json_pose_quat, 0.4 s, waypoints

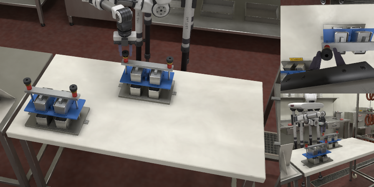R 648 -102 1031, 0 0 -100, -21 98 0, 38. Base. Camera 2047 301 2140, -70 -17 -69, -22 98 -1
{"arm": {"position": [0.648, -0.102, 1.031], "rotation": [0.000, 0.107, -0.994, 0.000], "gripper": 0.038}, "base": [0.000, 0.000, 0.000]}

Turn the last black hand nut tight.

{"arm": {"rotation": [0.001, 0.106, -0.994, 0.000], "gripper": 0.022}}
